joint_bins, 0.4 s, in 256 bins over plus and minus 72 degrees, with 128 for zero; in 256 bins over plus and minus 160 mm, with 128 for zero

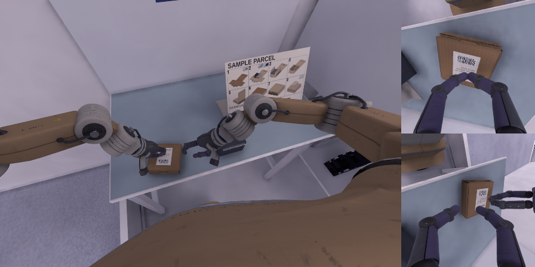R joints 48 38 -73 112 -49 -25 66, 337 -67 102, 19 59 -79, 24 75 62, 30, tips 0 -24 146, 0 23 147. L joints 72 15 -98 93 -60 -25 65, 386 57 74, 19 -25 -95, 12 97 -23, 0, tips 0 7 144, 0 -7 146. Torso joints 638. Base. Head -18 57. Camera 82 -23 644, 51 -17 -84, -31 -95 0

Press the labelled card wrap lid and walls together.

128 128 128 128 128 128 128 61 128 128 128 128 128 128 132 139 133 98 131 179 89 61 128 136 129 128 119 129 128 128 128 128 128 128
